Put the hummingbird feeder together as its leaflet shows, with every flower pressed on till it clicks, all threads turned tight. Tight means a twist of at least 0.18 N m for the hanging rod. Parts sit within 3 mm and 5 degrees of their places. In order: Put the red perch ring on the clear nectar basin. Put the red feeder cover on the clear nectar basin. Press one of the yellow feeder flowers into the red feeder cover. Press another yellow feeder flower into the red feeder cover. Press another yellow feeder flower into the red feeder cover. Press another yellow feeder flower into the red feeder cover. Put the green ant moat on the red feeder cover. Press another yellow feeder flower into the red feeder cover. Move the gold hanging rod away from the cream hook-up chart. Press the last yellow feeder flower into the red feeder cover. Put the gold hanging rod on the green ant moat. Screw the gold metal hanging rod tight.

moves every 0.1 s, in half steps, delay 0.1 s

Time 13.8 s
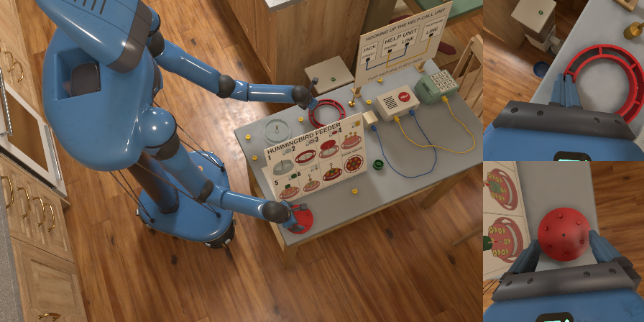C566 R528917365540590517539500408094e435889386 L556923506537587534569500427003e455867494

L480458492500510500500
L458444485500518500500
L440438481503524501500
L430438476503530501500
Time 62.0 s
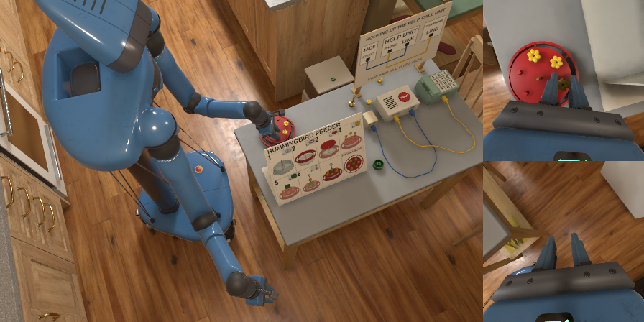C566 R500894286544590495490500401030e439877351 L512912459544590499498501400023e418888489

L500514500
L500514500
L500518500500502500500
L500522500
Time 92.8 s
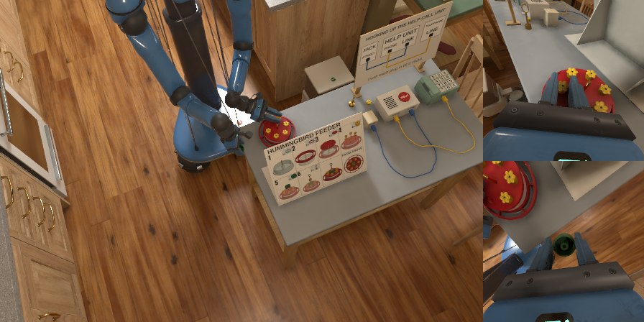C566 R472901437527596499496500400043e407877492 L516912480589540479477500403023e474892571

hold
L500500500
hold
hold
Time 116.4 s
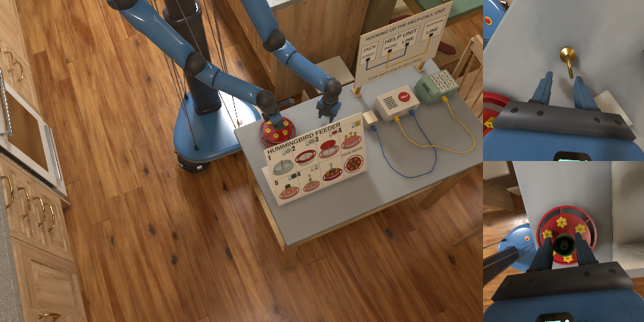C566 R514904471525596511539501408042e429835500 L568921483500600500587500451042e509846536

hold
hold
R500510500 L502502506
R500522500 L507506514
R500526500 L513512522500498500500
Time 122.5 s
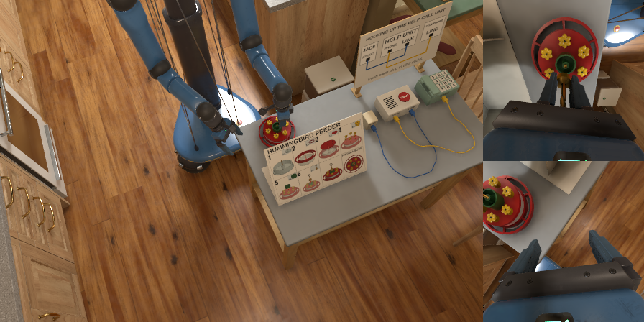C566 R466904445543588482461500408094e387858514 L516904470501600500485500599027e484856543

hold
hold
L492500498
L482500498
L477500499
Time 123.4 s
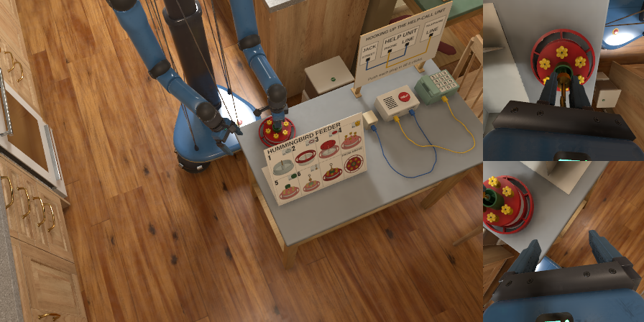C566 R466904445543588482461500408094e387858514 L511905470501600500485500599027e483856544

L500512500
L501510502
L500510500
hold
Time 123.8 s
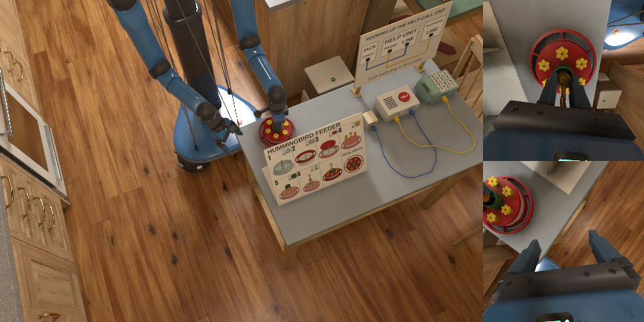C566 R466904444543588482461500408094e387858514 L511908470501600500485500599027e483856544

hold
hold
L500502500500530500500
L500504500500562500500
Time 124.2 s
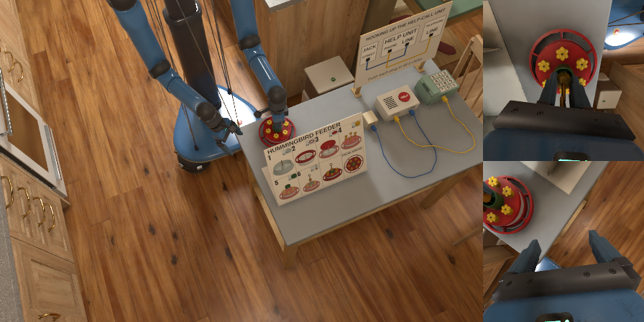C566 R466904445543588482461500408094e387858514 L511908470501600500501500600027e483856544

L500504500500586500500
L500506500500602500500
L500506500500608500500
L500506500501608502500
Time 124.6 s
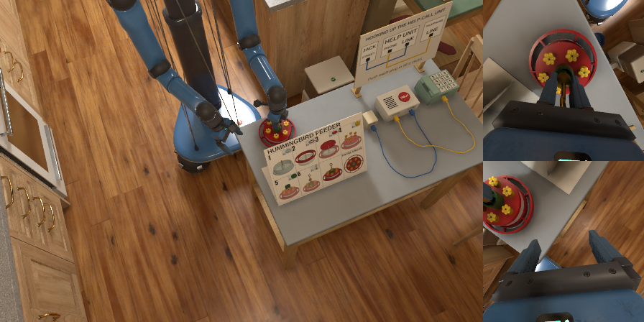C566 R466904445543588482461500408094e387858514 L511908470501600500562500578027e483856544

L500506500501608502500
L500506500500610500500
L500506500500610500500
L499506498502610499500
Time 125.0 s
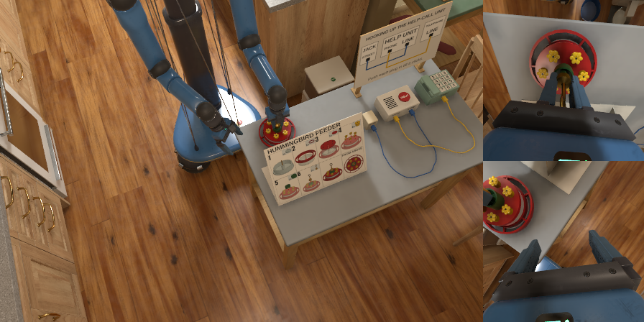C566 R466904445543588482461500408094e387858514 L512908470501600500600499497027e483856544

L499506498502610499500
L497506499500610500500
L497506499500610500500
L498506501503610501500
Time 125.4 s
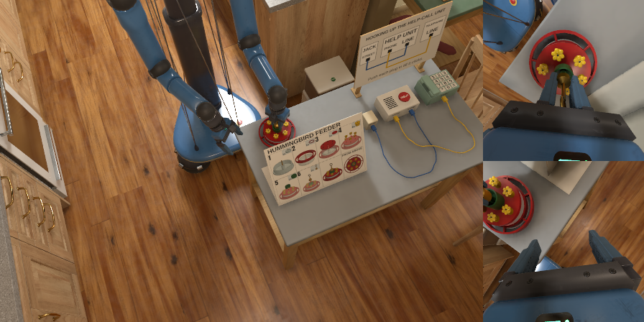C566 R466904445543588482461500408094e387858514 L512908470501600499572499431027e483856544

L498506501503608501500
L498506501501608502500
L498506501501610502500
L498506501501610502500
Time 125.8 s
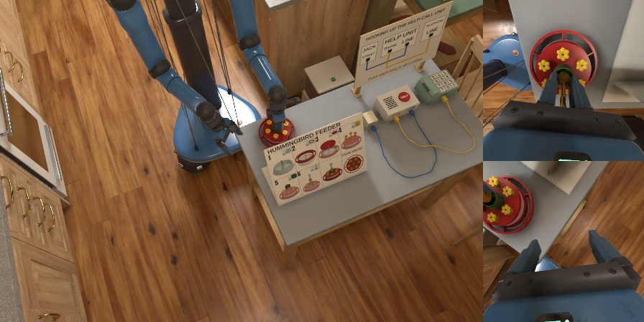C566 R466904445543588482461500408094e387858514 L512908469501600500497500400027e483856544

L497504502503610501500
L497504502502606499500
L498502501500592500500
L498502501503574501510
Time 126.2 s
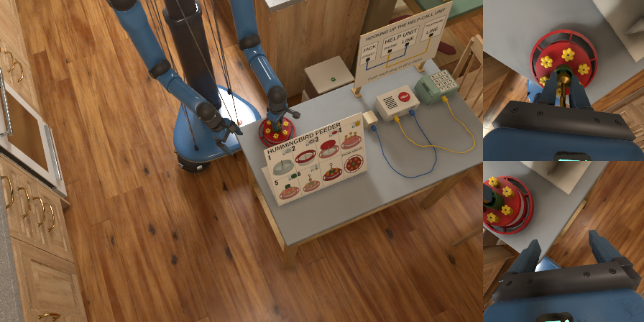C566 R466904445543588482461500408094e387858514 L511908469500600500423500436027e483856544

L499502503503542501500
L499502503500514500500
hold
L500498500500496500500
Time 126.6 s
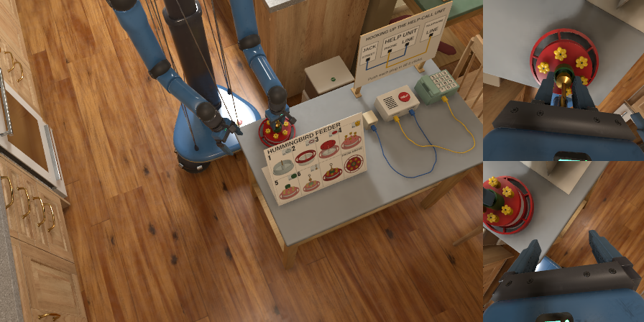C566 R466904445543588482461500408094e387858514 L511908470500600500416500446037e483856544

L500498500500472500500
L500500500500446500500
L500500500500420500500
L500498500500400500500
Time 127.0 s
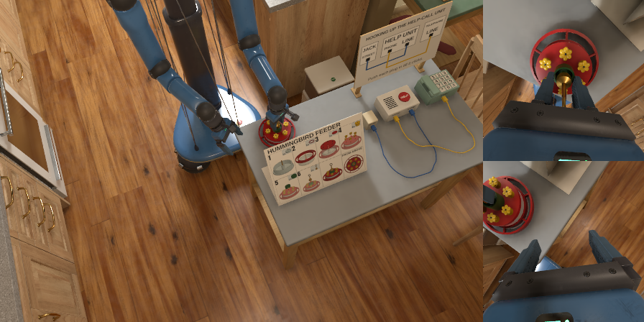C566 R466904445543588482461500408094e387858514 L511908470500600500443500418037e483856544

L500498500500392500500
L500500500500392500500
L500500500500392500500
L500500500500392500500
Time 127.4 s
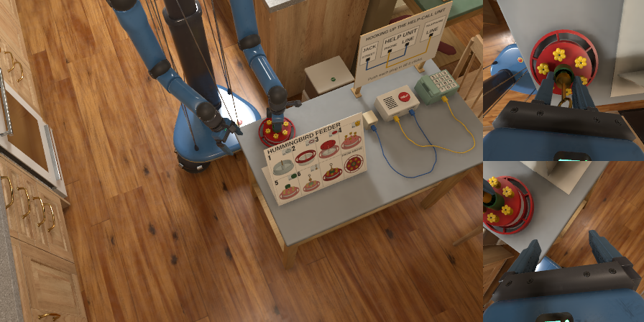C566 R466904445543588482461500408094e387858514 L511908470500600500522500403037e483856544

L500498500499392498500
L498498501499392498500
L498500501500392500500
L500500500500392500500
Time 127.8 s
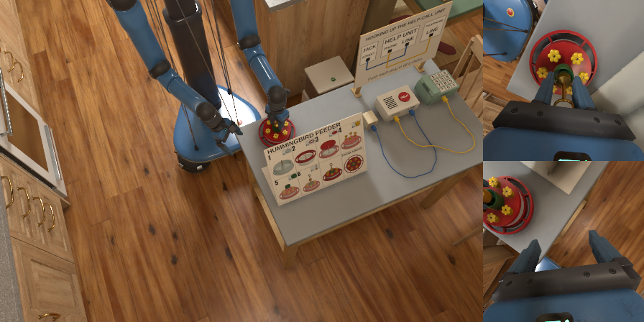C566 R466904445543588482461500408094e387858514 L511908470501600500587499451037e483856544

L500500500500392500500
L500500500500392500500
L500498500498394501500
L500498500498392501500
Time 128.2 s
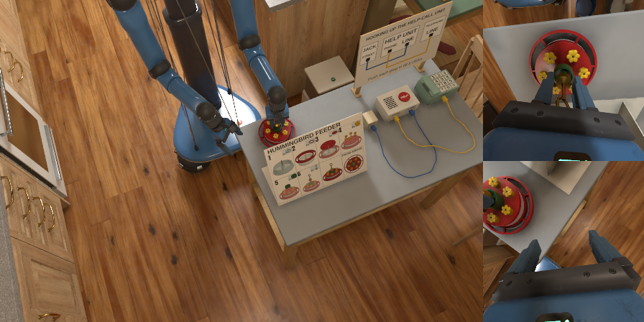C566 R466904444543588482461500408094e387858514 L511908470500600500591500541037e483856544

L500500500500392500500
L500500500500392500500
L500500500500392500500
L500500500500392500500
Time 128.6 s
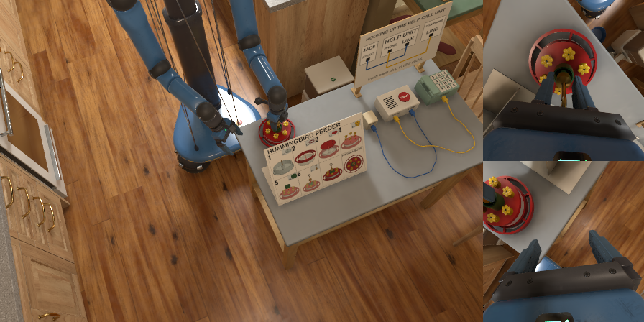C566 R466904445543588482461500408094e387858514 L511908469500600500530500595037e483856544

L500498500500392500500
L499498503499392498500
L499498503499392498500
L500500500500392500500
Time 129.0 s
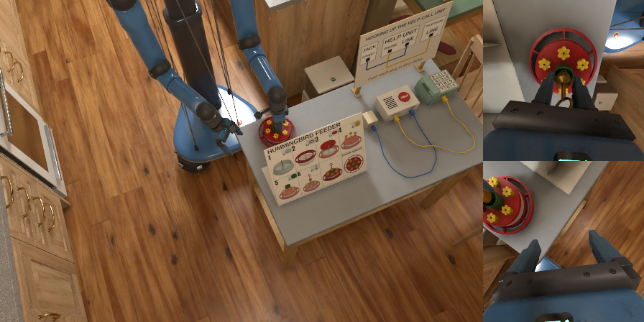C566 R466904445543588482461500408094e387858514 L511908470501600500459500591037e483856544

L500500500500392500500
L500500500500396500500
L500500500500410500500
L500498500499432498500
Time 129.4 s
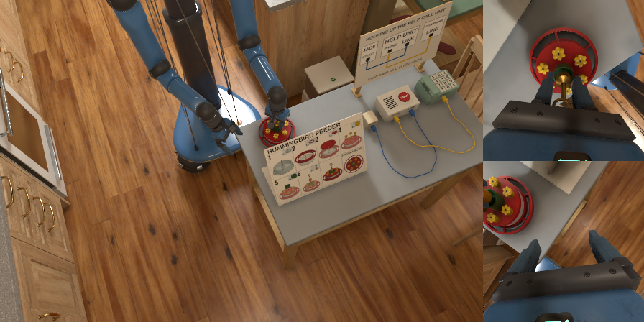C566 R466904444543588482461500408094e387858514 L511908470500600501407500537037e483856544

L500498500499462498500
hold
hold
L500500500500500500463
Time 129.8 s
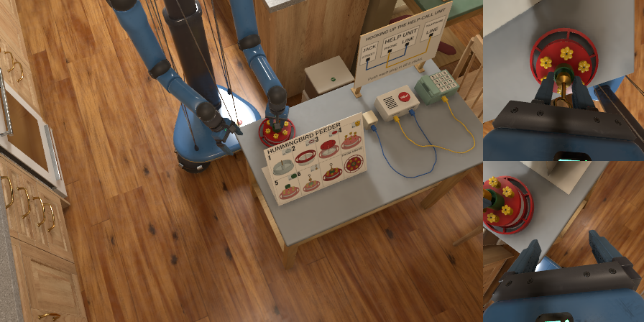C566 R466904444543588482461500408094e387858514 L511908470501600500402501521037e483856544

hold
hold
hold
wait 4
L498500501500528500500
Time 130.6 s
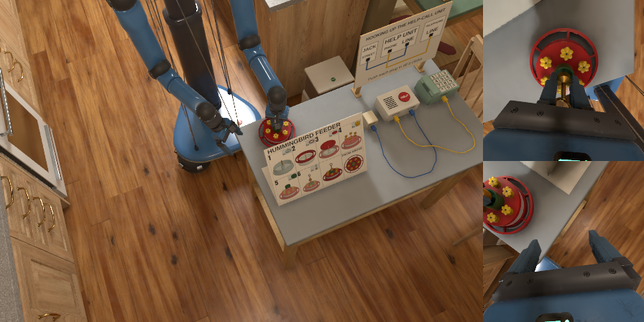C566 R466904445543588482461500408094e387858514 L511908470501600500402501521026e483856544

L498502501500560500500
L498504501500582500500
L500504500500600500500
L500506500501608502500
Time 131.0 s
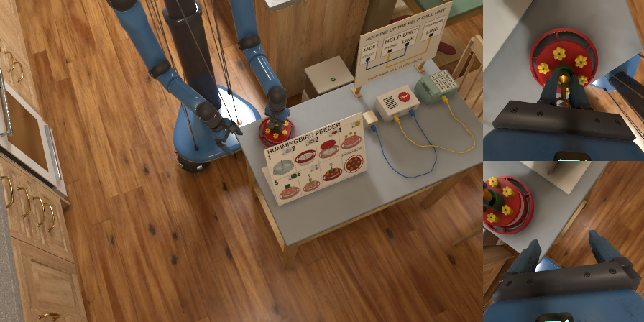C566 R466904445543588482461500408094e387858514 L511908470501600500431501572026e483856544

L500506500501608502500
L498506501500608500500
L498506501500608500500
L498506501501608502500
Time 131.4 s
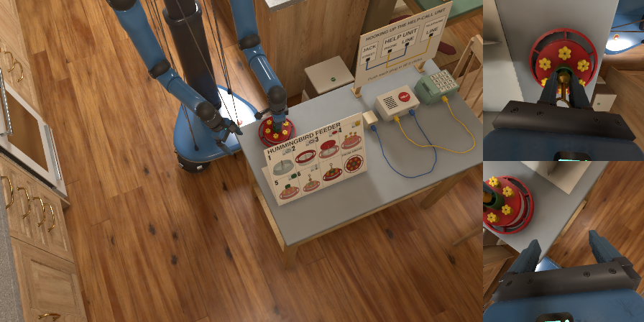C566 R466904445543588482461500408094e387858514 L511908469501600500507500600026e483856544

L499506503502610499500
L499506503502610499500
L499506503503608501500
L499506503503608501500
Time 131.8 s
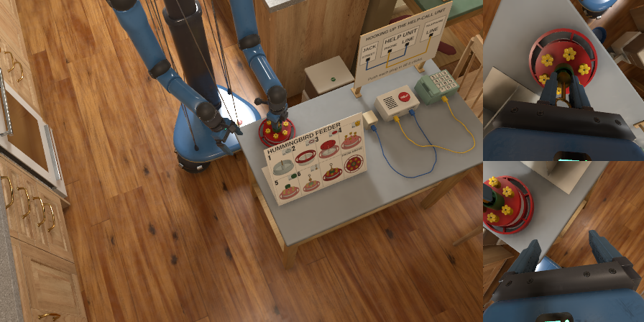C566 R466904445543588482461500408094e387858514 L511908469501600499579500562026e483856544

L499506503503608501500
L499506503502608499500
L499506503502608499500
L501506502502610499500
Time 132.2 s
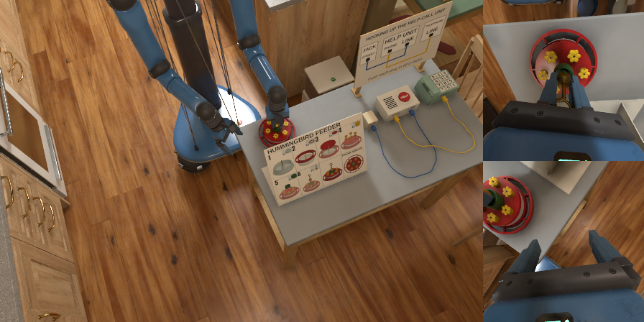C566 R466904445543588482461500408094e387858514 L511908469500600499600500494026e483856544

L501506502502610499500
L501506502502608499500
L501506502502608499500
L501506502502608499500
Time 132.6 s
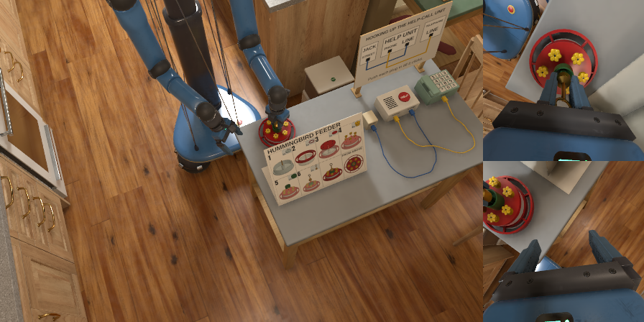C566 R466904445543588482461500408094e387858514 L511908469500600500554500416026e483856544

L501506502502608499500
L501506502502610499500
L501506502502610499500
L501506502500608500500
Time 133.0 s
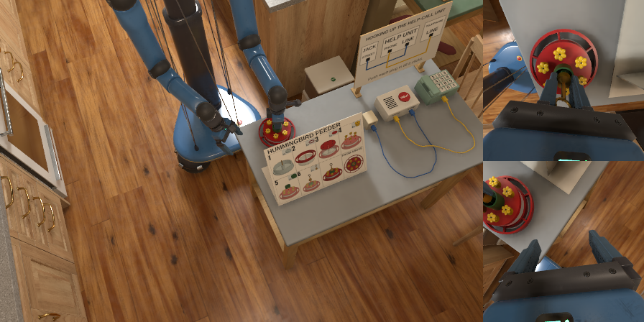C566 R466904445543588482461500408094e387858514 L511908470500600500473500404026e483856544

L501504502500604500500
L501504502500590500500
L500502500500570500510
L500502500500538500500
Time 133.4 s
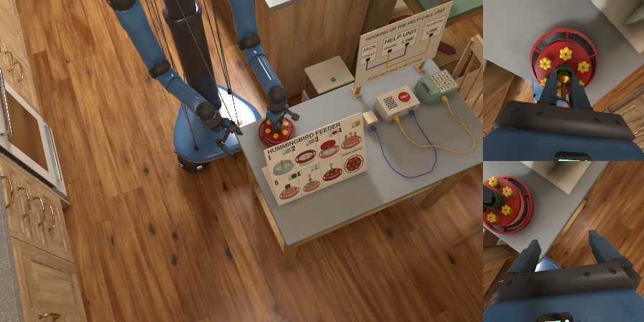C566 R466904445543588482461500408094e387858514 L511908470500600500419500442026e483856544

L500502500500512500500
hold
hold
hold
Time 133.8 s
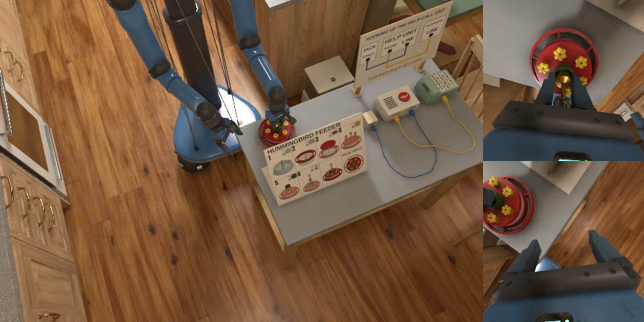C566 R466904445543588482461500408094e387858514 L511908470500600500416500446036e483856544

L500500500499496498500
L499500503499472498500
L498498501500444500500
L500498500500420500500
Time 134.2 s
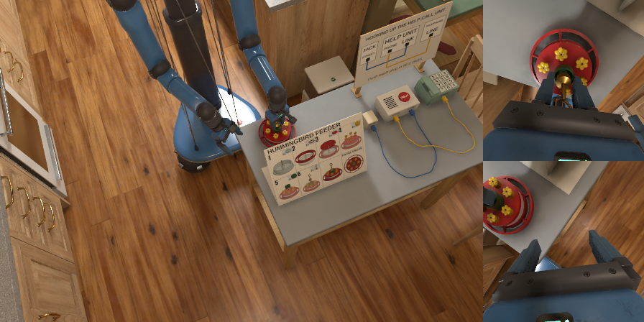C566 R466904445543588482461500408094e387858514 L511908470500600500430500429036e483856544

L502500499500402500500
L500500500500394500500
L500498500500392500500
L500498500500392500500
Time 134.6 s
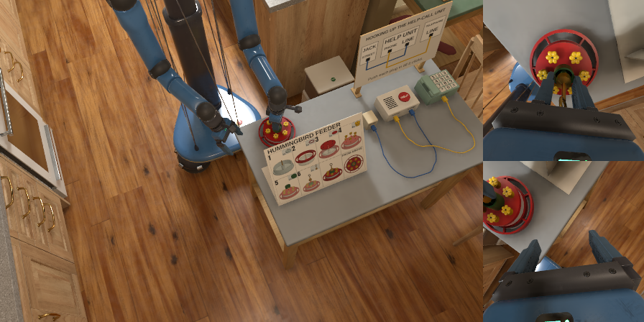C566 R466904444543588482461500408094e387858514 L511908470500600500490500400036e483856544

L500500500500392500500
L498500501500392500500
L500500500499392498500
L500500500499392498500
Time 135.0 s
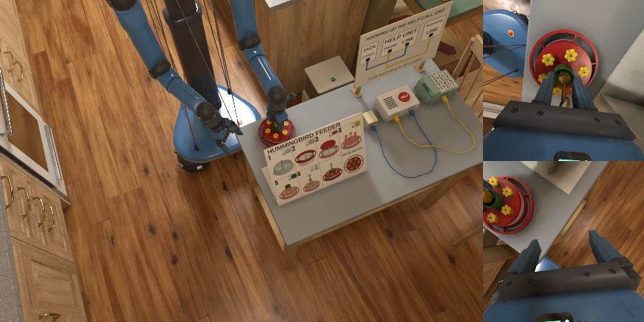C566 R466904445543588482461500408094e387858514 L511908470501600500575499433036e483856544

L500500500500392500500
L500498500500392500500
L500498500500392500500
L500500500498392501500
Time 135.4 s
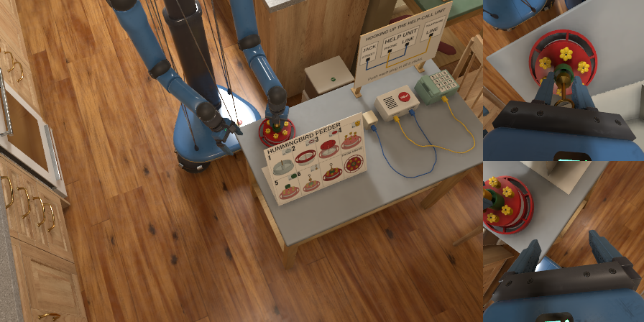C566 R466904445543588482461500408094e387858514 L511908469501600500600499500036e483856544

L501500502498392501500
L499498503500392500500
L498498501500392500500
L500500500500392500500
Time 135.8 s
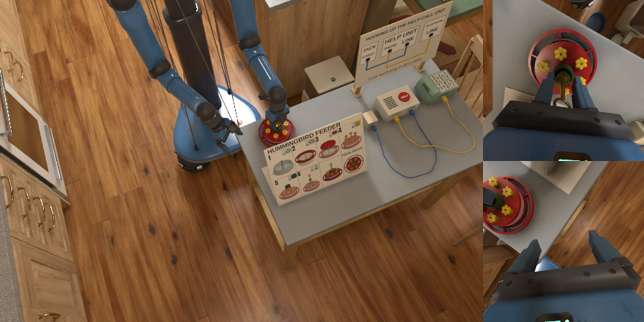C566 R466904445543588482461500408094e387858514 L511908470500600500567500574036e483856544

L500500500500392500500
L500500500500392500500
L500498500499392498500
L500498500499392498500
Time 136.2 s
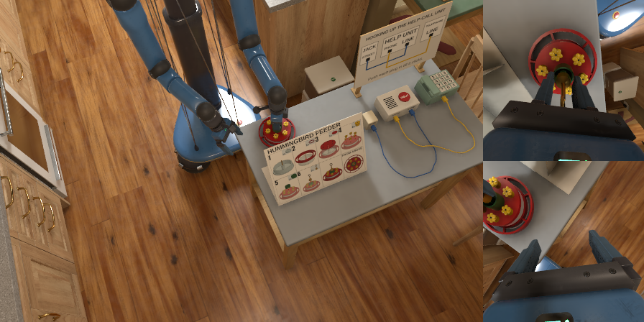C566 R466904444543588482461500408094e387858514 L511908470501600500479500598036e483856544

L500500500500392500500
L500500500500392500500
L500500500500396500500
L498500501500412500500
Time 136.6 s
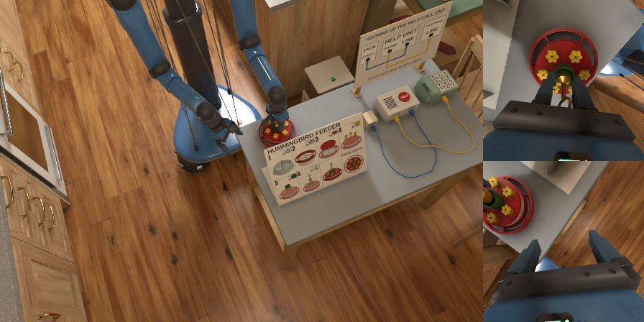C566 R466904445543588482461500408094e387858514 L511908470501600501420500559036e483856544

L500498500499432498500
L500498500499462498500
hold
hold
